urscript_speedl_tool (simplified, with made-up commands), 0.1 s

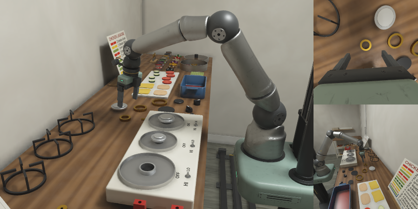R -119 422 1077, -13 99 8, 51 0 86, 96. Base. Camera 518, 0 38 93, 100 -1 0

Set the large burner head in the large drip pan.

speedl(in_tool([0.198, 0.146, 0.097, -0.02, -0.29, 0.03]), a=5)
rq_move(32)
set_base([0.000, 0.000, 0.00])
